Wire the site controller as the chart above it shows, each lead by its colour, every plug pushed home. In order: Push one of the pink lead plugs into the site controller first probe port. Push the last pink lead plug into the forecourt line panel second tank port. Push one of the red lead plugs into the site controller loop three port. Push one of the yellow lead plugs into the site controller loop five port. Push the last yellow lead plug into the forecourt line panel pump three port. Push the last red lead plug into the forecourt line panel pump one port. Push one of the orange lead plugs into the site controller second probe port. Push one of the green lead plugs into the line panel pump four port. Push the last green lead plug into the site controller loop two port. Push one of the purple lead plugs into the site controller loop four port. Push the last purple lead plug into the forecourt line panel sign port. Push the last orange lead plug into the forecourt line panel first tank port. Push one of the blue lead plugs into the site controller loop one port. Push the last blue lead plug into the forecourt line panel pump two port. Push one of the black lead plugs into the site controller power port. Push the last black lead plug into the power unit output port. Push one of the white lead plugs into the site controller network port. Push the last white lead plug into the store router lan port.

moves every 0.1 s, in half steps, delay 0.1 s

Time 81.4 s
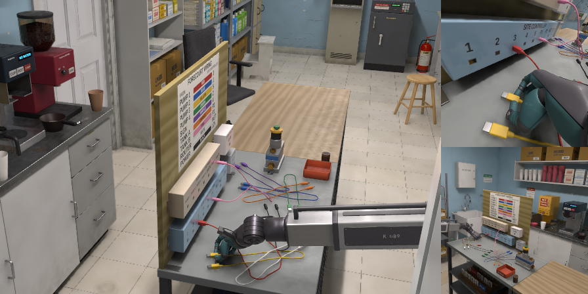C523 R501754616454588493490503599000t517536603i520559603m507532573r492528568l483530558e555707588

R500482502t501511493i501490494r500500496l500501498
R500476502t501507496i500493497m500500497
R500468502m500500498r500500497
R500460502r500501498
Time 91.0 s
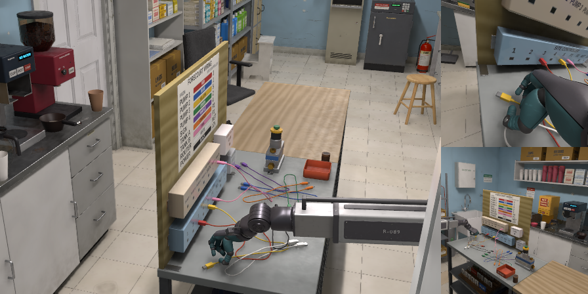C523 R503747602474594480446502584011t517527604i517568605m506537587r491531578l482532570e558698586

R500502502
hold
hold
hold
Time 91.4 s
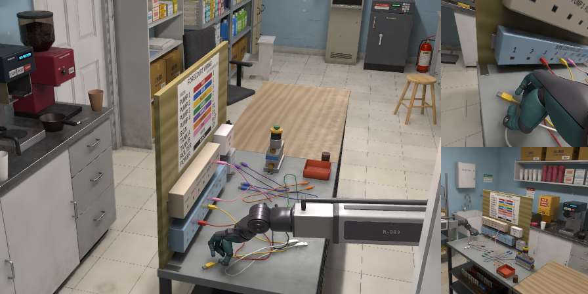C523 R503747602474594480446502584011t517527604i517568605m506537587r491531578l482532570e558698586

R483510505500496500500t500501500i500499500
R468522508500494498500t501505498i501495498m500499498r500500498l501500499
R474524507500496498500t500502500i500498500m500500499r500500499l500501500
R487520503500498500500t500503499i500497499m500500499
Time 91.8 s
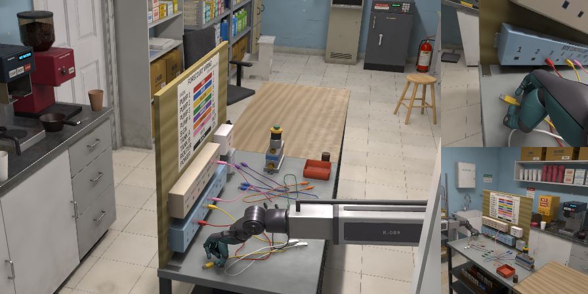C523 R498751603475595480444503583006t518530603i518565605m506536586r491532578l482532570e553701588

R495516503t500507498i501493497m500499497r500499496l501500498
R498514502t500499500i500499500m500500501r500499500l501500501
R500514502t500498501i500502501r500500501
R500512502t500498501i500500501
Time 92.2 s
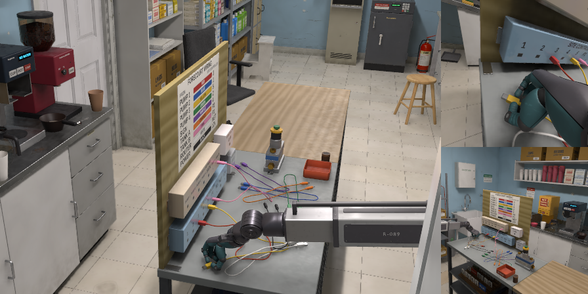C523 R497754603475595480443503582004t518531603i518563604m506536586r491531578l482532570e553704588

R500508502t500503501i501496500
R500506500t500504500i500496500
Rt500504500i500496500
R498506502t500502500i499500500
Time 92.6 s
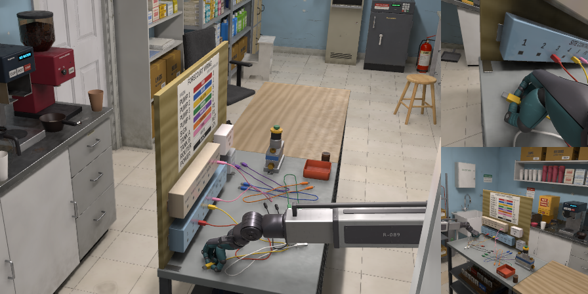C523 R498755603475595480443502582000t518533604i519560604m506536587r491532578l482532570e553705588

Rt500506498i501494497m500499498r500499498l500500499
Rt501512494i503488493m500498496r500499496l501499497
Rt502517490i504483488m500498496l502499496
Rm500498496r500499496l502500496
R498498502t502519489i499484489m500498496r500499496l502500496
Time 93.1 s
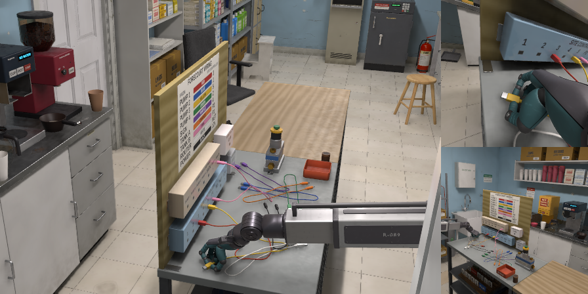C523 R497755603475595480443503582000t518535603i522558602m506534583r491531575l483531567e553705588

R498492502m500498496r500499496l501499496
R500486502t502516490i503485491m500499496r500499496l501499496
R500480502t501512493i502488494m500499496r500499496l501499496
R500474502t501508495i502492496m501499496r500499496l501500496
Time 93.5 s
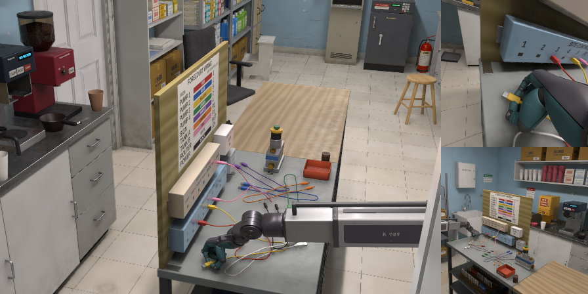C523 R497753603475595480443503582000t518535604i519558603m506532578r492529571l484530561e553702588

R500470500m501499496r500499496
R500462500m500499496r500499496l500500498
R500460502m500500497r500500496l500501499
R500474502
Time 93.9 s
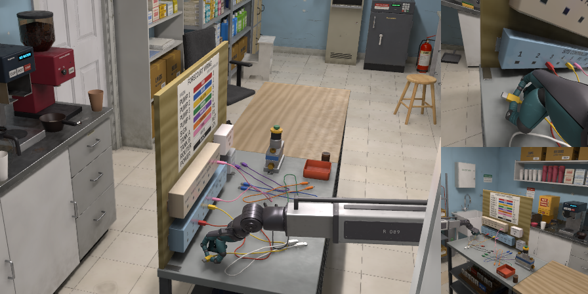C523 R497745603475595480443503582000t518535604i520559604m507531573r492528567l484530557e553696588

Rm500501498r500500497l500501500
hold
hold
R502484519498512502500
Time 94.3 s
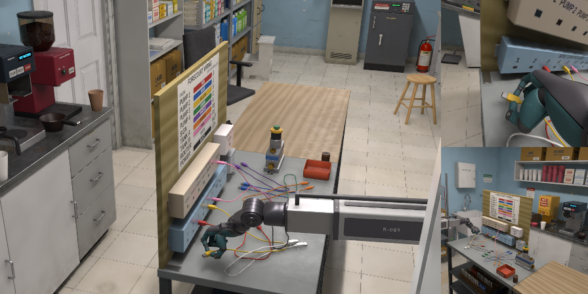C523 R497743603475595480443503582000t518535604i520559604m507532571r492528565l483531556e553695588

R506466538495524503500
R509456547495532505500
R509454547495534505500
R509454545495534505500t502510494i501489494m500500499r500501498
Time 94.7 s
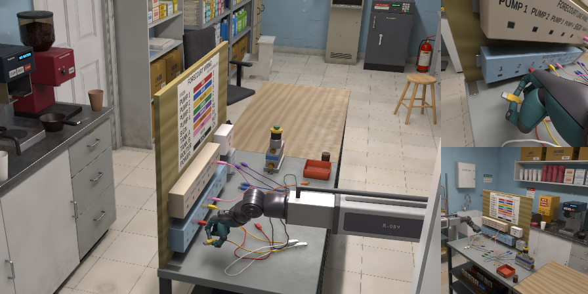C523 R499734612467593482463504593000t518535604i520559604m507532571r492528565l483531556e553688591

R509454547497534505500t502512492i501487492
R508454549497534505500t502514491i501486490
R509456547497534505500t502515490i501484489
R509456545497534505500t502517488i502483488
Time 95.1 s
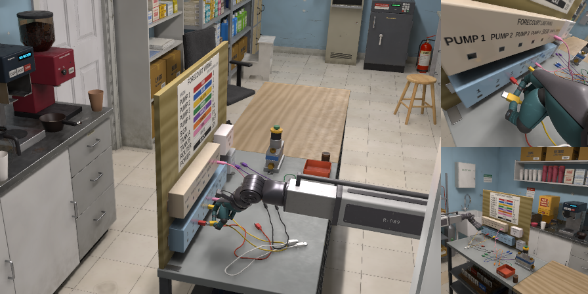C523 R501724622460591489488506599000t518535604i519559604m507532570r492529564l483531556e552679595

R507454544497532505500t503518487i504483488
R507454546499532506500
R507456546499534506500
R500460547499534506500
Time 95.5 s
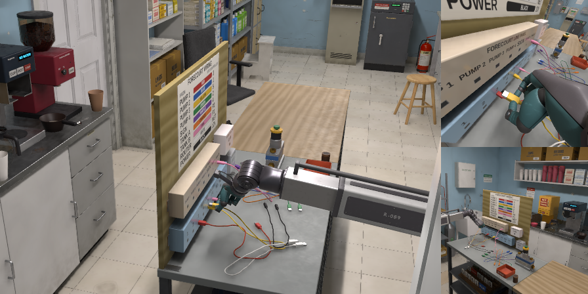C523 R503713633454589498513509599000t519535604i519558604m507532570r492529564l483531556e549671599

R489466545499532506500
R473482533499522504500t501516489i503485490
R463498519t500512492i502489493m500500499r500500498l501500500
R472504508502502500500t500508494i501492496
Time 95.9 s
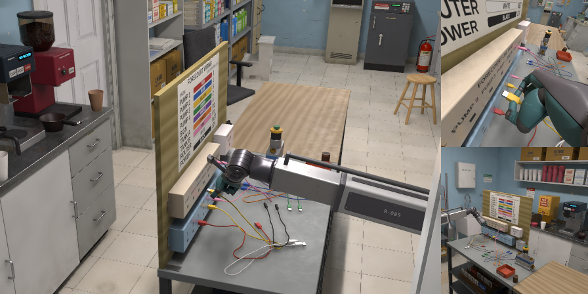C523 R498709640451587505529510595000t518536604i519559604m507532570r492529564l483531556e541668603

R487502503
Rl500500501
R500502502i502491495r499500499
hold
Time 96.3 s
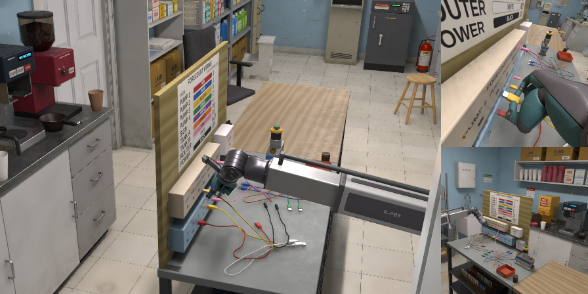C523 R496709640451587506529509595000t518536604i519559604m507532569r492529564l483531556e539668603

hold
hold
hold
hold
hold
